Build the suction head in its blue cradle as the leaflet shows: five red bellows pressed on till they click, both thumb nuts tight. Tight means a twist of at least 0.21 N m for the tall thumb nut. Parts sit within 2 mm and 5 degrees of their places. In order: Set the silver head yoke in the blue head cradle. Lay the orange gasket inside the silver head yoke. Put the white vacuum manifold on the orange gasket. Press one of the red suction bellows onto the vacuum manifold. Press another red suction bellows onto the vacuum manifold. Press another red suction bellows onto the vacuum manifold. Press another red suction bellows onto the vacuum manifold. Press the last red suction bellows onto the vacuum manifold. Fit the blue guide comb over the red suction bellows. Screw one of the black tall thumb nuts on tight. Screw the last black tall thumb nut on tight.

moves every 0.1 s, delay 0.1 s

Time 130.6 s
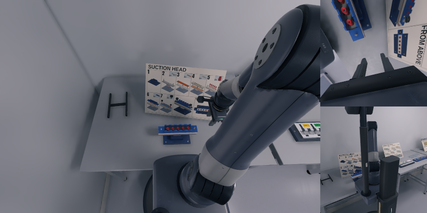C556 R571658331499600500500500600042e550530287 E498556

R553508512
R553509512
R549512511500501499500
R546516510
R534519507
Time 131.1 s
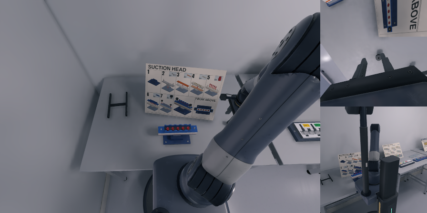C556 R598665337499600500502500600042e566538297 E498556

R520519504
R508515502
R502511501
R500507500
R500504500
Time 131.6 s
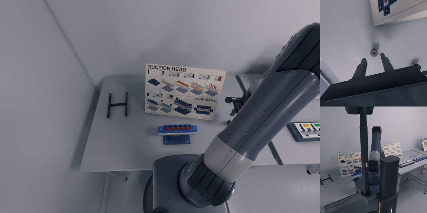C556 R603672338500600500502500600042e572542301 E498556

hold
hold
hold
hold
hold
R499500499
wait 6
R499511500500499500500
